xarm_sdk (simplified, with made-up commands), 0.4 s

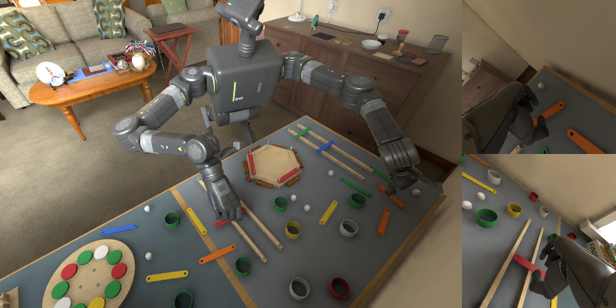R 602 -242 42, -1 0 -100, 98 22 0, 13, tips 17 27 106, 17 66 108, 7 43 74, -10 40 66, -21 39 60. L 701 293 33, 0 0 -100, 5 -100 0, 14, tips 18 -27 106, 17 -67 108, 6 -44 74, -10 -40 66, -21 -39 59. Base. Camera 940 -333 637, -68 20 -70, 31 95 -3
right.set_servo_cartesian([602.5, -241.9, 41.6, -179.7, -0.2, 102.5])
right.set_gripper_position(112)
right.move_thumb(17.5, 27.1, 106.4)
right.move_index(17.3, 66.3, 107.5)
right.move_middle(6.6, 43.1, 73.7)
right.move_ring(-9.6, 40.0, 65.9)
right.move_little(-21.0, 38.9, 59.8)
left.set_servo_cartesian([701.0, 292.8, 32.6, -179.9, -0.1, 2.9])
left.set_gripper_position(120)
left.move_thumb(17.6, -26.8, 106.5)
left.move_index(17.2, -67.0, 108.2)
left.move_middle(6.4, -43.7, 73.9)
left.move_ring(-9.6, -40.0, 66.0)
left.move_little(-21.0, -39.3, 59.5)
base.move(0.0, 0.0, 0.0)

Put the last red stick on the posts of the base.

right.set_servo_cartesian([603.5, -242.4, 36.2, -179.9, 0.1, 102.2])
right.set_gripper_position(117)
right.move_thumb(17.5, 26.5, 107.2)
right.move_index(17.2, 66.2, 107.5)
right.move_middle(6.5, 43.1, 73.9)
right.move_ring(-9.6, 40.1, 65.4)
right.move_little(-20.8, 38.8, 59.8)
left.set_servo_cartesian([700.7, 292.9, 33.1, -179.9, 0.0, 2.9])
left.set_gripper_position(123)
left.move_thumb(17.6, -26.7, 106.5)
left.move_index(17.2, -66.9, 108.1)
left.move_middle(6.4, -43.8, 74.1)
left.move_ring(-9.6, -39.9, 66.0)
left.move_little(-21.6, -39.3, 58.9)
base.move(0.0, 0.1, 0.0)
